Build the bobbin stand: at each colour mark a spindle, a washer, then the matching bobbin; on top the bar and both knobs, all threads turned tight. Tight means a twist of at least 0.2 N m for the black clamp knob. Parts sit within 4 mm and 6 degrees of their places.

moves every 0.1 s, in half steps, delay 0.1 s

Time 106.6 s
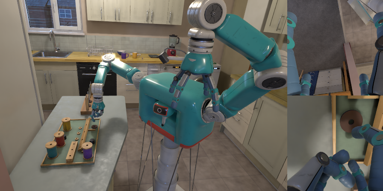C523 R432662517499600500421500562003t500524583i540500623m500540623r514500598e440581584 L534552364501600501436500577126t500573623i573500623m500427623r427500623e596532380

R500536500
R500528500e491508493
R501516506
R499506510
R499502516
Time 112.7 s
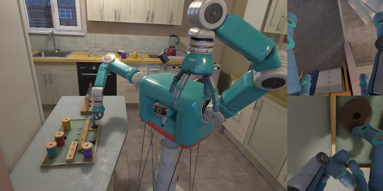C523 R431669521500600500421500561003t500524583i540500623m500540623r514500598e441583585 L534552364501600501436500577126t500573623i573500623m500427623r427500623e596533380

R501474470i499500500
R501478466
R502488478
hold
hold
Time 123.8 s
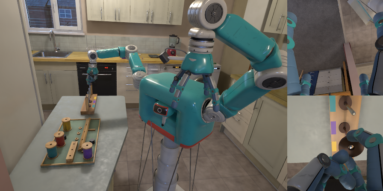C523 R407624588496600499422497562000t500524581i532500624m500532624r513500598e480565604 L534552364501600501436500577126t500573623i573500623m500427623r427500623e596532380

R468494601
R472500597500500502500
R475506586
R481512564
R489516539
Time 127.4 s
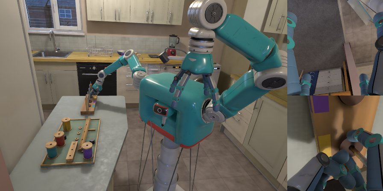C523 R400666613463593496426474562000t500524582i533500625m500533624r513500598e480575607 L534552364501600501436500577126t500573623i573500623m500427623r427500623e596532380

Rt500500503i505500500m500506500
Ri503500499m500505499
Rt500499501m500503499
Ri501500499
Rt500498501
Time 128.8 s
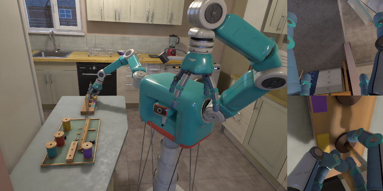C523 R400663613463593496426474562013t500505608i531500624m500532624r492500617e480574607 L534552364501600501436500577126t500573623i573500623m500427623r427500623e596532380

R502428500t500465508
R502410500500500496500t500485501
R499400494501500494500
R502404474501500494500
R504414450499500494500
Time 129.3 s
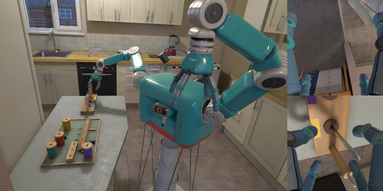C523 R400641611466594496426475562071t500458623i542500624m500542624r458500623e487569607 L534552364501600501436500577126t500573623i573500623m500427623r427500623e596532380

R506432425499500494500r499500500
R506448409502500496500
R504462401502500496500
R504472399499500494500
R501480398499500494500
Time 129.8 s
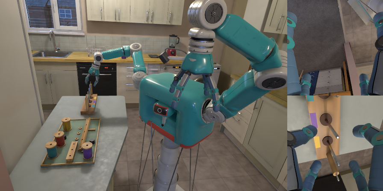C523 R402626589471596497424479562072t500458623i542500624m500542624r458500623e489562604 L534552364501600501436500577126t500573623i573500623m500427623r427500623e596532380

R501484396499500494500
R499488396499498494500e453506494
R497492394499500494500
R497494394500500496500
R497496394499500494500
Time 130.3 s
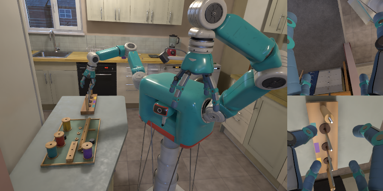C523 R403622560476597498423483562072t500458623i542500624m500542624r458500623e478561601 L534552364501600501436500577126t500573623i573500623m500427623r427500623e596532380

R495498394498500494500
R493500396498500494500
R493502396500500496500
R491504394500500496500
R489506395499500494500
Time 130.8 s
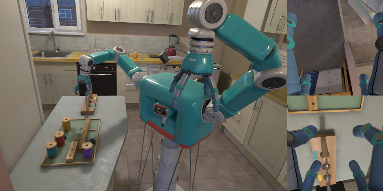C523 R402623530481598498422486561072t500458623i542500624m500542624r458500623e455568593 L534552364501600501436500577126t500573623i573500623m500427623r427500623e596532380

R489506397499502494500
R489508397499500494500
R489510397499500494500e431536416
R487510397500500496500
R485512397500500496500
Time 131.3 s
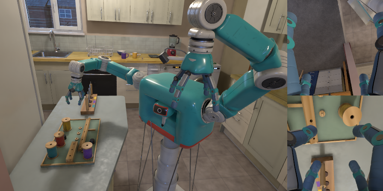C523 R400625501487599499422491562072t500458623i542500624m500542624r458500623e432582573 L534552364501600501436500577126t500573623i573500623m500427623r427500623e596533380

R485516399499500494500
R485518399499500494500
R483518399500500496500
R481520399500500496500
R480524401499500494500
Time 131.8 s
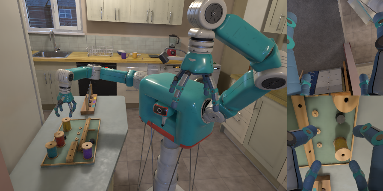C523 R396630472492600500421494562072t500457623i542500624m500542624r458500623e422589545 L534552364501600501436500577126t500573623i573500623m500427623r427500623e596533380

R480528401499500494500
R480532403500500496500
R478534408500500496500
R479540419500500496500
R482544435500500496500
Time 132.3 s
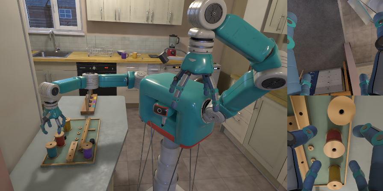C523 R391639446498600500421498561072t500457623i542500624m500542624r458500623e424594513 L534552364501600501436500577126t500573623i573500623m500427623r427500623e596533380

R489540461
R493532483500500500500
R498516496
hold
hold
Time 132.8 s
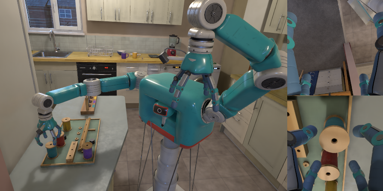C523 R389648437500600501421499561072t500457623i542500624m500542624r458500623e430598497 L534552364501600501436500577126t500573623i573500623m500427623r427500623e596533380

hold
R500512502
R502528504498500498500
R504536504
R502538502
R502534500
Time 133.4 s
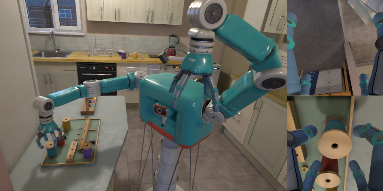C523 R389653438500600500421501561072t500457623i542500624m500542624r458500623e430601499 L534552364501600501436500577126t500573623i573500623m500427623r427500623e596533380

R502524500
R502512502
hold
hold
hold
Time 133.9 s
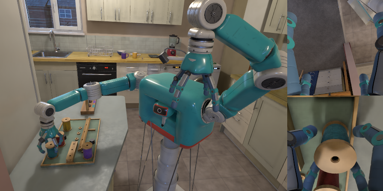C523 R389659438500600500421500561072t500457623i542500624m500542624r458500623e430605498 L534552364501600501436500577126t500573623i573500623m500427623r427500623e596533380

hold
Rt500504500i495500500m500496500r504500500
Rt500512500i488500500m500488500r512500500
Rt500512500i488500500m500488500r512500500
Rt500512500i488500500m500487500r512500500
Rt500504499i493500498m500494498r505500499
Rt500510497i485500495m500486496r513500496
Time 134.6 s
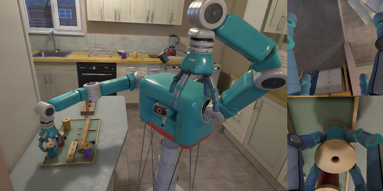C523 R389659438500600500421501561045t500471624i529500624m500529624r470500623e430605498 L534552364501600501436500577126t500573623i573500623m500427623r427500623e596533380

Rt500516494i477500490m500478491r522500491
Rt500518493i475500489m500476489r525500489
R500494500
R500480500i477500489
R502460502e494474501
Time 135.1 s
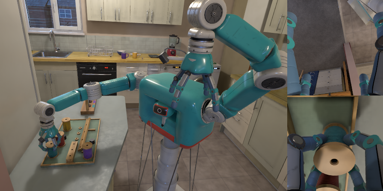C523 R389659438500600500421500561038t500474623i525500622m500526622r473500622e430605498 L534552364501600501436500577126t500573623i573500623m500427623r427500623e596533380

R502436502
R502418506
R508410525
R514408547500502500500
R516420571
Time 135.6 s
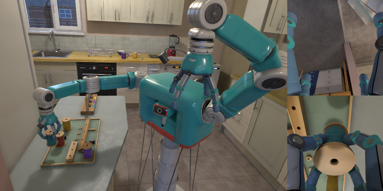C523 R390640441500600500421500561038t500474623i525500622m500526622r473500622e428595502 L534552363501600501436500577126t500573623i573500623m500427623r427500623e596532380

R519434585
R520446593500500500500
R520456599e489478603
R519462601
R517468603
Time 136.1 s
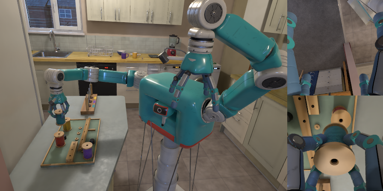C523 R394625466500600500422500562038t500474623i525500622m500526622r473500622e421589529 L534552364501600501436500577126t500573623i573500623m500427623r427500623e596532380

R515474603
R513474605502500500500
R511478607
R509480608
R507482606
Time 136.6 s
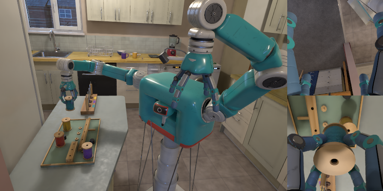C523 R397619495500600500422500562038t500474623i525500622m500526622r473500622e425584557 L534552364501600501436500577126t500573623i573500623m500427623r427500623e596532380

R505484606
R503486608
R501488606
R499488606
R497490609502502500500
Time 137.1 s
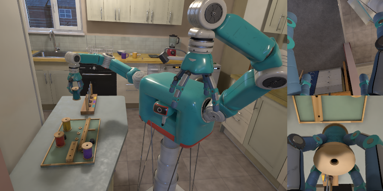C523 R397616524500600499422501562038t500474623i525500622m500526622r473500622e438578580 L534552364501600501436500577126t500573623i573500623m500427623r427500623e596532380

R495492607
R493494607
R491494607e553478530
R489494607e546484524
R487496601
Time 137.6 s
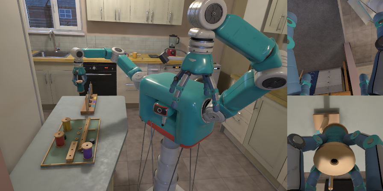C523 R394615554500600500422500563038t500474623i525500622m500526622r473500622e453569592 L534552364501600501436500577126t500573623i573500623m500427623r427500623e596532380

R486496594
R488498575502500500500
R490498551
R494498527
hold
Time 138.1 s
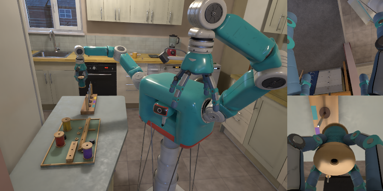C523 R390615574500600500422500563038t500474623i525500622m500526622r473500622e459567595 L534552364501600501436500577126t500573623i573500623m500427623r427500623e596532380

hold
hold
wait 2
R500498498
hold
R502498500
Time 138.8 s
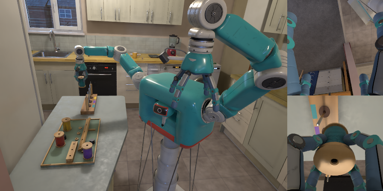C523 R390615574500600500422500563038t500474623i525500622m500526622r473500622e459567595 L534552364501600501436500577126t500573623i573500623m500427623r427500623e596532380

hold
hold
R516506499
R530516497
R540522497
R542524496498500498500
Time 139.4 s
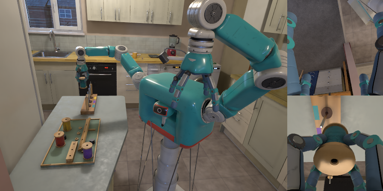C523 R393617574500600500422500563038t500474623i525500622m500526622r473500622e462565596 L534552364501600501436500577126t500573623i573500623m500427623r427500623e596532380

R532522497
R518522500
R508522501
R502522500
R502526500
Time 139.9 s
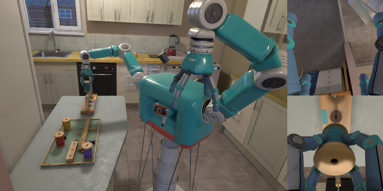C523 R400624573501600499422501563038t500474623i525500622m500526622r473500622e467563598 L534552364501600501436500577126t500573623i573500623m500427623r427500623e596532380

R500532498
R500548498
R500566496
R500574496
R498574496
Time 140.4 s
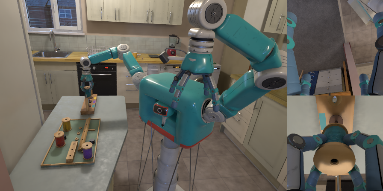C523 R400636573501600499423501563038t500474623i525500622m500526622r474500622e465564597 L534552364501600501436500577126t500573623i573500623m500427623r427500623e596532380

R500560498
R500544498
R500532500
R500524500
R502512500
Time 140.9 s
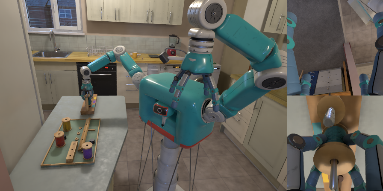C523 R399652572501600500423501563038t500474623i525500622m500526622r473500622e460567596 L534552364501600501436500577126t500573623i573500623m500427623r427500623e596532380

R502502500
hold
hold
R500498500t500513495i482501493m500483493r518501493
Rt500504498i494500498m500494498r506500498
